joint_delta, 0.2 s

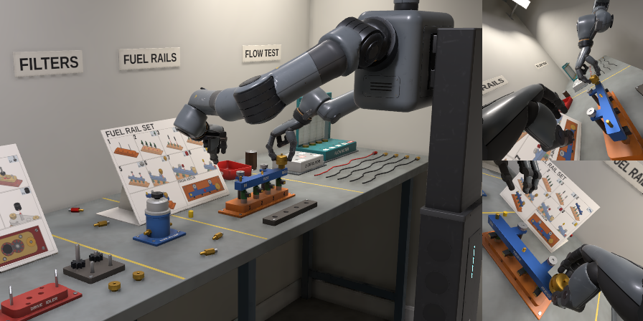R joints 37 60 -74 124 15 -60 74, 486 -96 142, 0 0 -100, 96 26 1, 36, tips 16 21 123, 26 73 125, 6 73 125, -14 43 56. L joints 24 63 -35 101 121 -42 -67, 551 161 184, 16 -43 -89, -30 84 -46, 33, tips 17 -22 123, 26 -71 125, 6 -71 125, -13 -40 67. Torso joints 827. Base. Camera -552 1517 544, 59 -78 -21, -80 -60 0

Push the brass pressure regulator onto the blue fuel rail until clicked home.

R500500499501501500499511t501492500i501507500m500508499r500499504 L499500500500500500499501t501501501i500500500m500500500r500500499 B500500500
